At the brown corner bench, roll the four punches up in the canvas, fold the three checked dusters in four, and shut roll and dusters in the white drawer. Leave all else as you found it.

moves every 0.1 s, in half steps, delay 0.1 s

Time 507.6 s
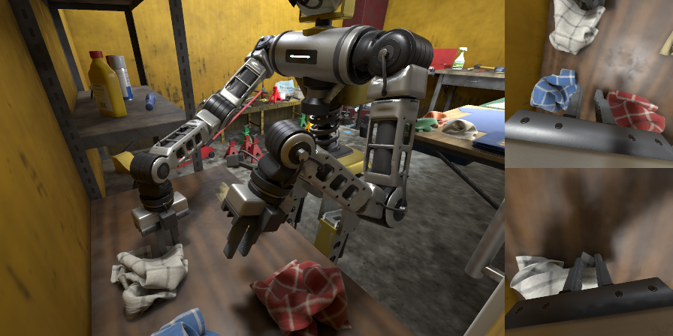C528 R448611358501600499573500568022e475544425 L491583327459590489575541552022e567577355

hold
R500504500
R500504500
R500504500
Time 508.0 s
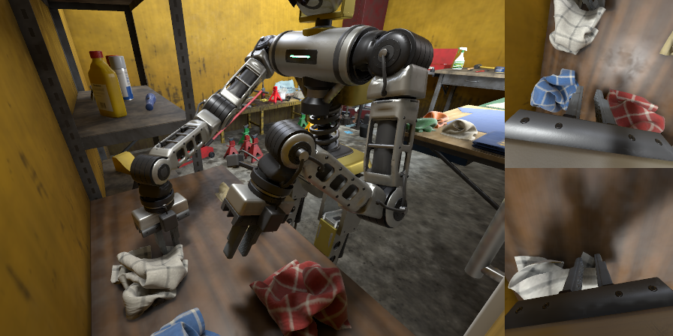C528 R448611358501600498573501568022e475544425 L491583328459590489575541552022e567577355

hold
R500506500500500500497
hold
R499506502500500500497
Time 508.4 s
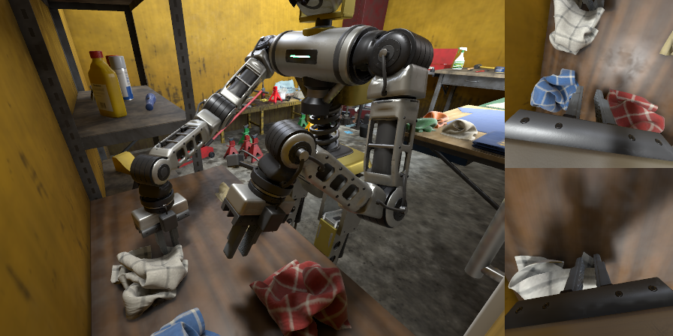C528 R448611358501600498573501568019e475543424 L491583328459590489575541552022e567577355

hold
R501504503501500498497
R501506503
R501506503500500500497
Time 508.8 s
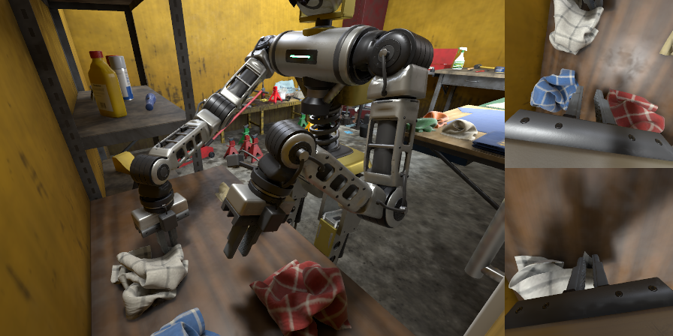C528 R448611358501600498573500568014e475543424 L491583327459590489575541552022e567577355

hold
R501506503500500500497
hold
R501508503503500499503
